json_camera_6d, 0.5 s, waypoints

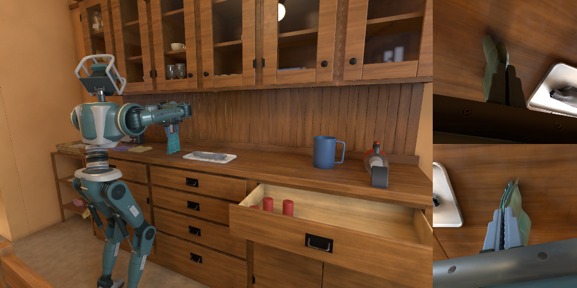R -349 -67 1725, 15 97 22, -93 6 36, 3. L -306 -92 1837, 13 98 16, 93 -6 -36, 2. Base. Camera 599, -3 -98 -20
{"right": {"position": [-0.349, -0.067, 1.725], "rotation": [-0.336, 0.254, -0.907, -0.930, 0.061, 0.362], "gripper": 0.003}, "left": {"position": [-0.306, -0.092, 1.837], "rotation": [0.345, -0.195, 0.918, 0.930, -0.064, -0.363], "gripper": 0.002}, "base": [0.000, 0.000, 0.000]}

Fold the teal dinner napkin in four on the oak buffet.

{"right": {"position": [-0.349, -0.067, 1.725], "rotation": [-0.336, 0.254, -0.907, -0.930, 0.062, 0.362], "gripper": 0.002}, "left": {"position": [-0.306, -0.092, 1.837], "rotation": [0.345, -0.195, 0.918, 0.930, -0.065, -0.363], "gripper": 0.001}, "base": [0.000, 0.000, 0.000]}
